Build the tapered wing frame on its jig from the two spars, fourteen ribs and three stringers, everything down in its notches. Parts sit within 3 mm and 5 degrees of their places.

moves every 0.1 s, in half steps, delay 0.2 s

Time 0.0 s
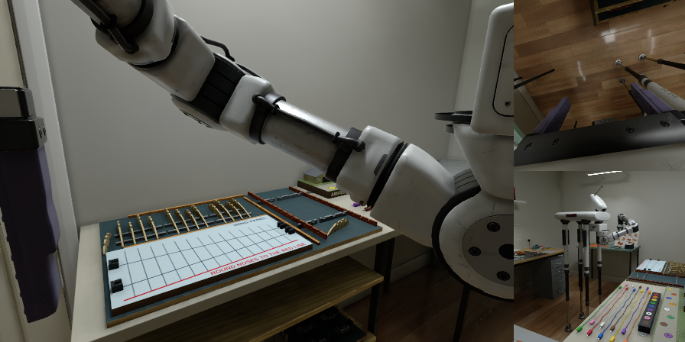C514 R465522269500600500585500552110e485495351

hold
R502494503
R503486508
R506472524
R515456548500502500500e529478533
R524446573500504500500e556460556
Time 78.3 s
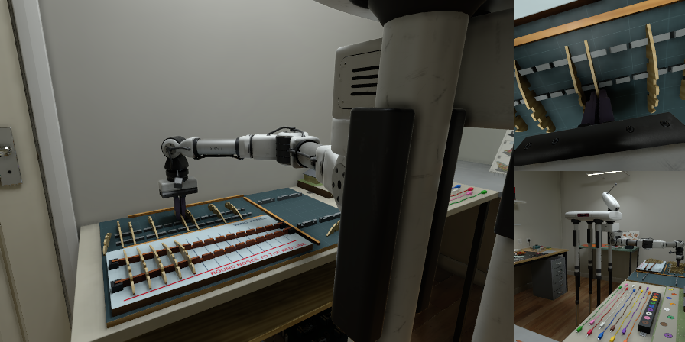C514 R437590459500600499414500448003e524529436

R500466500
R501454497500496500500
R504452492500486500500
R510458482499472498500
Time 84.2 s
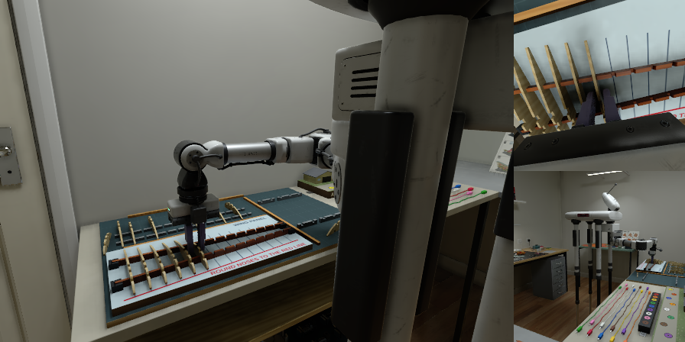C514 R463586402500600500586500551015e546530438

R477476513
R457488521
R435496533
R418500542
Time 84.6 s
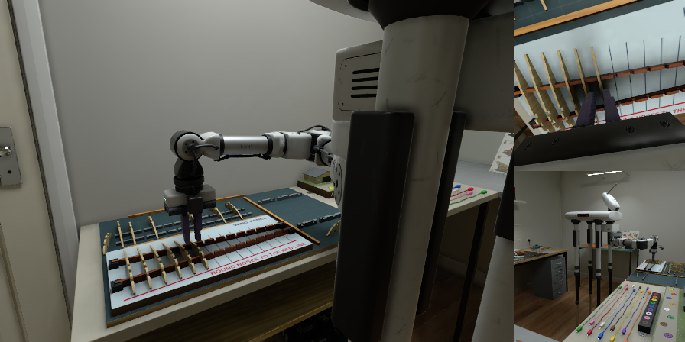C514 R460580403500600500586500551015e544528438

R408500549
R404500551
R403500552
R400500551
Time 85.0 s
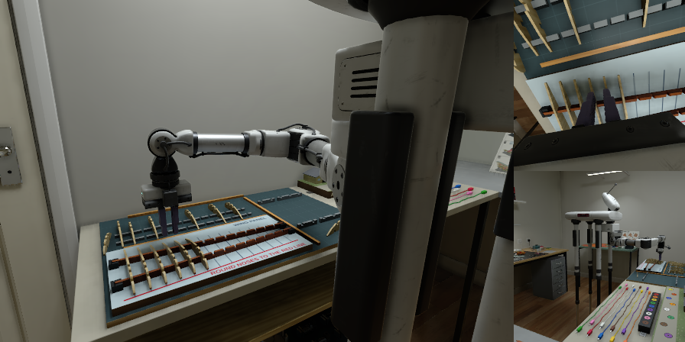C514 R442580413500600500586500551015e531527437

R400500551
R403500552
R404500551
R408502549501498502500
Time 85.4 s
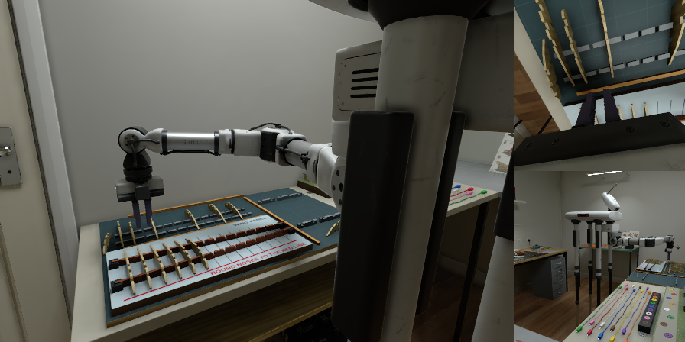C514 R421580423500600499586500551015e513526432

R420508543
R438512533
R461514521
R481512510
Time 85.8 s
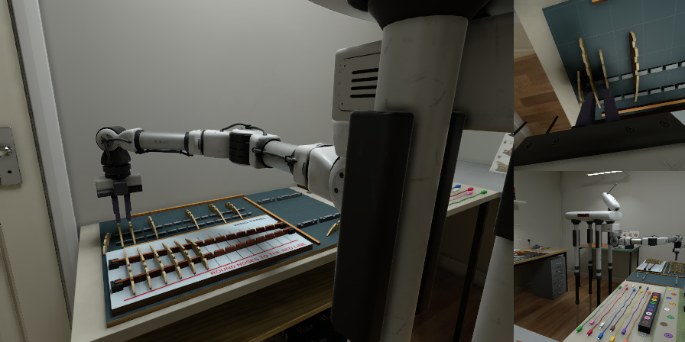C514 R403581433500600499585501552015e494526423

hold
R498502501
hold
hold
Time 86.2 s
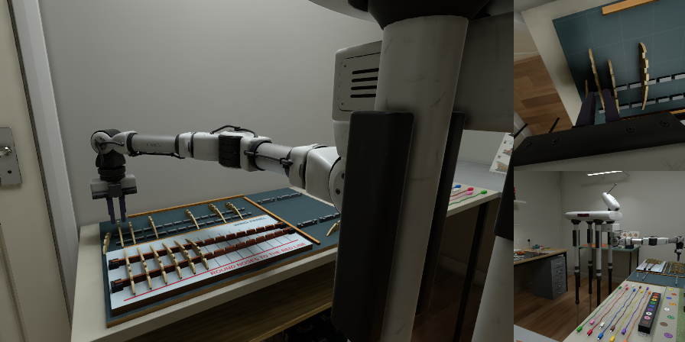C514 R399583435500600499585501552015e488527418

R500508500
R500516500
R500524500
R500530500
R500528500
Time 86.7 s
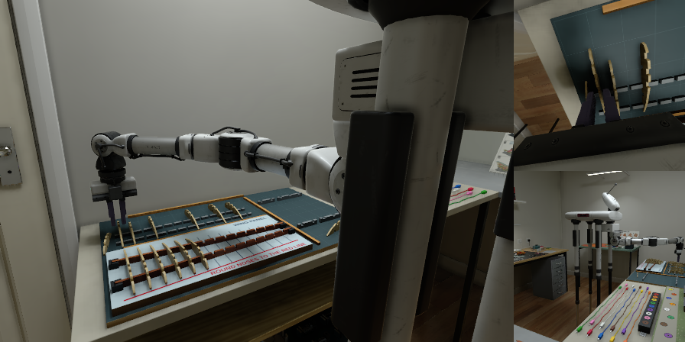C514 R399585435500600499585501552015e488528418

R500520500
R500510500
R500504500500502500484
hold
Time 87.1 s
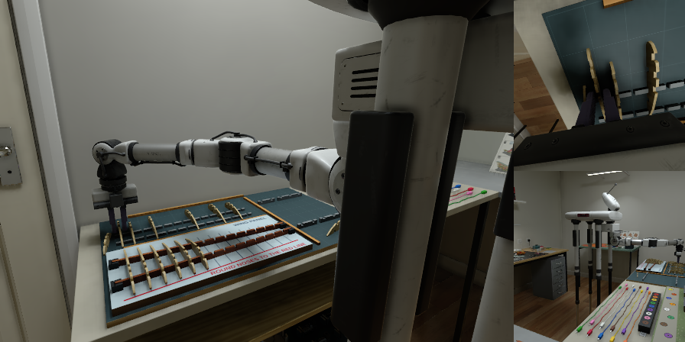C514 R399590435500600499585501552015e488530418

R500500500500500500500
hold
hold
hold
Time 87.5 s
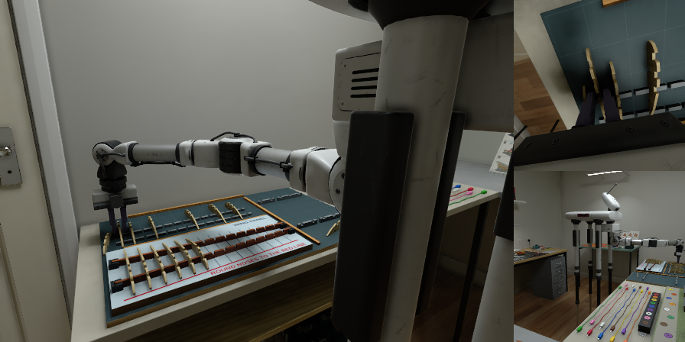C514 R399591435500600499586501551009e488530418

R498498501
R498490501
R500478500
R502464499
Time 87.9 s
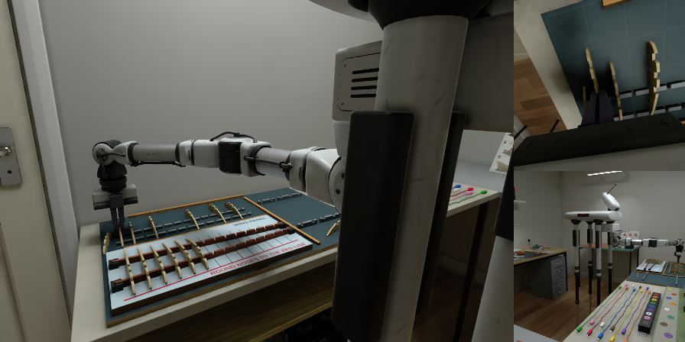C514 R399590435500600499586501552003e488530418

R504454499500504500500
R511454495500514500500
R521458491500526500500
R538472485500548500500
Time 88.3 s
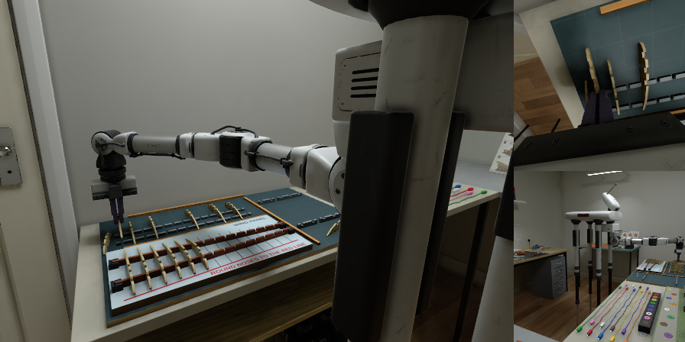C514 R399582435499600500587501549003e488527419

R553486479500568500500e561502539
R565496474500582500500
R570500471498590501500
R573502469497592499500
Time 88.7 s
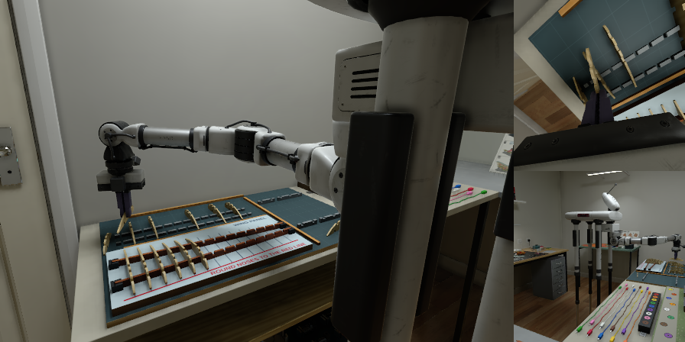C514 R408577431499600501599501512003e497524425

R573502469497594499500
R573502469499594498500
R572500472499594498500
R572500472499594498500
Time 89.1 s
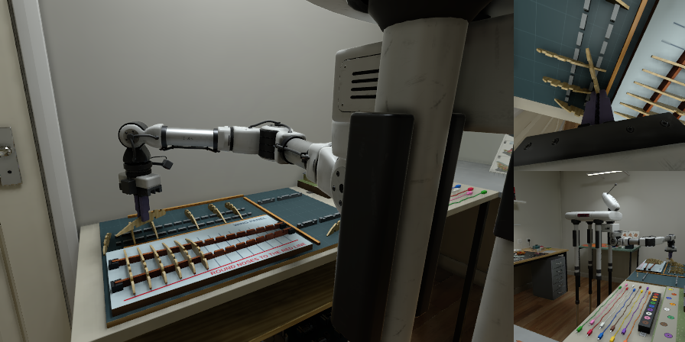C514 R424577424499600501584501446003e512525432

R573500469498594501500
R573500469500592500500e564504513
R571500470499592498500
R571502470497594499500
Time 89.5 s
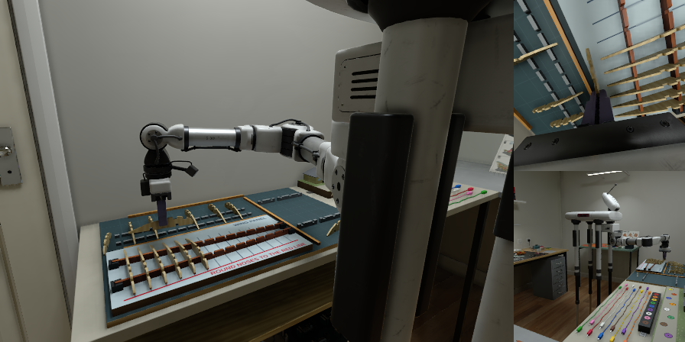C514 R439577418499600501531501405003e527524436

R571502470498594501500
R571500470500594500500
R570498471499592498500
R563500473499582498500
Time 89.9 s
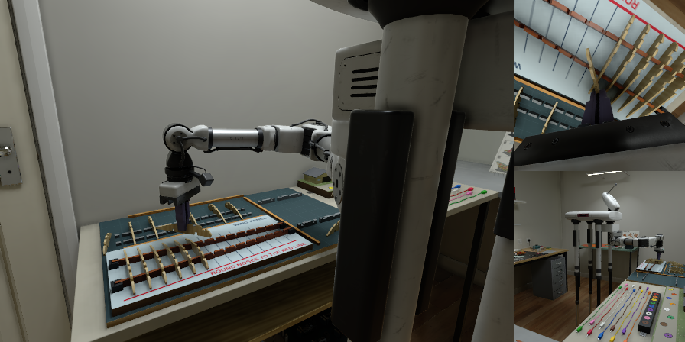C514 R455577412499600500463500407003e540524438

R552502478499570498500
R536508486497548499500
R521514491498528501500
R509516496500512500500
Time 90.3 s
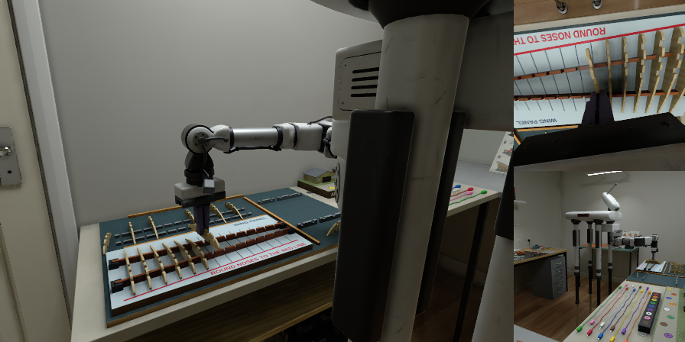C514 R467577406500600500419500441003e552522437

R503514498
hold
R500502500500500500500
hold
